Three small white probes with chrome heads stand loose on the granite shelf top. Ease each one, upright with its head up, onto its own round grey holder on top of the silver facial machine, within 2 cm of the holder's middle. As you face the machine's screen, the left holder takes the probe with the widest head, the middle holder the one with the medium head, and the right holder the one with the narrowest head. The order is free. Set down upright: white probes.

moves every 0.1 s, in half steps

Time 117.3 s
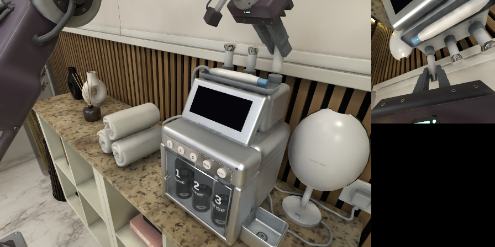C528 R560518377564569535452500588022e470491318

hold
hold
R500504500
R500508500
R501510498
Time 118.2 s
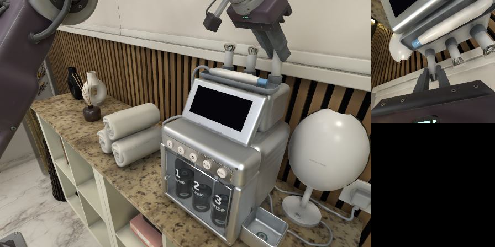C528 R559520377563570534452500588022e469491317

R503510503496500507500
R503512503495500509500
R503512503495500509500
R503514503496500507500
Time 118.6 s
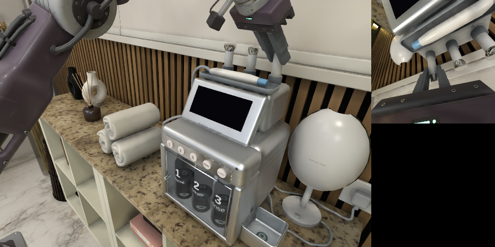C528 R560522378559574532452500588022e473495321

R503514503496500507500
R504512501496500507500
R502512501
R500512500
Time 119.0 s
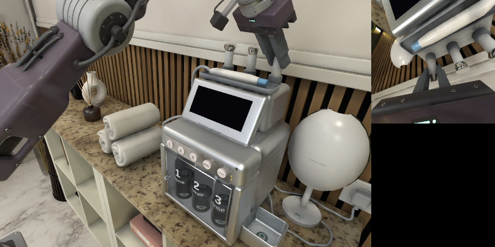C528 R561525378556577530452500588022e476500325

hold
R500502500
hold
hold
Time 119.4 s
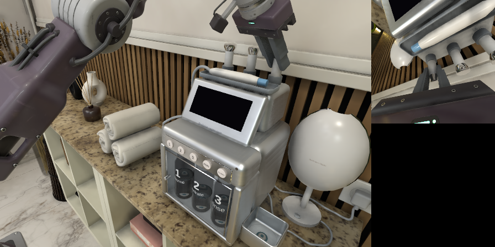C528 R561525378556577531452500588022e476499324

R500502500500500500518
hold
hold
hold
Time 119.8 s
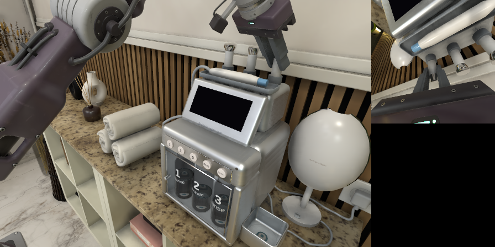C528 R561525378556577531452500588022e476499324

hold
hold
hold
hold
R487492494
